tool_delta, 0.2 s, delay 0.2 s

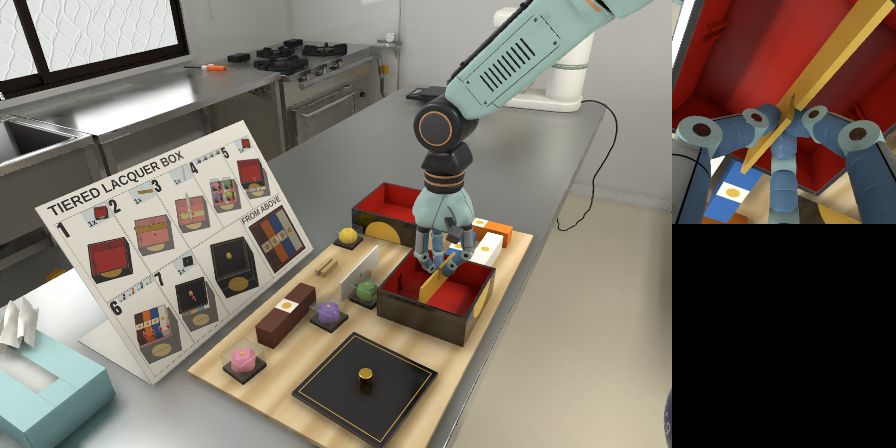R 156 471 660, 3 100 -2, -86 3 51, 0, tips 0 -11 147, 5 4 145, -6 3 146. Base. Camera 553, -2 50 87, 100 4 0

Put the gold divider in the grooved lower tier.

R501500522500500500499t501512493i489492492m513493492 B500500500
